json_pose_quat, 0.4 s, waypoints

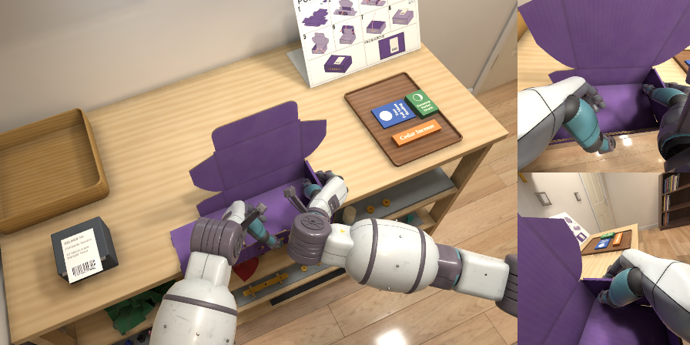R 779 -39 840, 77 3 -64, 3 -100 -1, 3, tips 21 49 154, 30 72 154, 6 73 154. L 698 121 842, -20 -56 -81, -94 -12 32, 69, tips 21 -13 153, 30 -103 154, 8 -101 153. Base. Camera 272 272 1808, 51 -17 -84, -39 -92 -5
{"right": {"position": [0.779, -0.039, 0.840], "rotation": [0.012, -0.905, -0.013, -0.425], "gripper": 0.003, "thumb": [0.021, 0.049, 0.154], "index": [0.030, 0.072, 0.154], "middle": [0.006, 0.073, 0.154]}, "left": {"position": [0.698, 0.121, 0.842], "rotation": [0.295, 0.741, -0.594, 0.101], "gripper": 0.069, "thumb": [0.021, -0.013, 0.153], "index": [0.030, -0.103, 0.154], "middle": [0.008, -0.101, 0.153]}, "base": [0.000, 0.000, 0.000]}

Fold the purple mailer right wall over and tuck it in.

{"right": {"position": [0.779, -0.040, 0.829], "rotation": [0.013, -0.905, -0.013, -0.425], "gripper": 0.000, "thumb": [0.029, 0.075, 0.144], "index": [0.029, 0.059, 0.149], "middle": [0.006, 0.066, 0.151]}, "left": {"position": [0.695, 0.120, 0.833], "rotation": [0.303, 0.743, -0.590, 0.092], "gripper": 0.070, "thumb": [0.021, -0.012, 0.153], "index": [0.030, -0.106, 0.154], "middle": [0.006, -0.105, 0.155]}}
